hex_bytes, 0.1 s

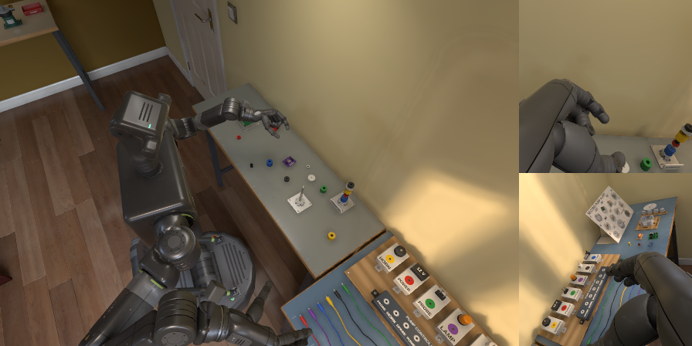R 50 641 95, 65 54 54, 62 4 -78, 96, tips 15 -12 123, 21 106 124, 4 106 125, -13 107 122, -28 104 102. L 85 861 788, 62 55 -56, -72 14 -68, 25, tips 15 -19 125, 15 -74 125, 6 -43 74, -10 -40 66, -21 -39 60. Base. Camera 1962, -1 83 56, 100 1 0

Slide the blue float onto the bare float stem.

8008008008008008000008008008008008008008008008008008008008008008006EA85580F86B7D6774BF5800800800800800800800800800800800800800800800800800800
